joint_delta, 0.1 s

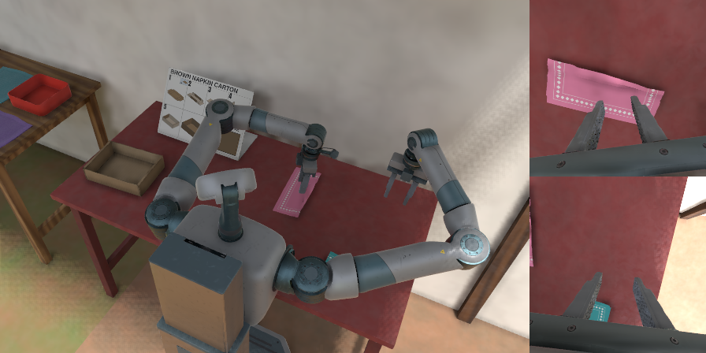R joints 107 59 -82 102 -73 107 -133, 549 -369 1009, 0 8 -100, 0 -100 -8, 56. L joints 104 10 -97 93 101 -91 18, 574 -19 882, 1 11 -99, -90 -43 -6, 48. Torso joints 549. Base. Camera -619 -412 2158, 64 30 -70, 44 -90 2

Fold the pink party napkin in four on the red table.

R543547472522511526476500 L484521511494491511392500 B500500500
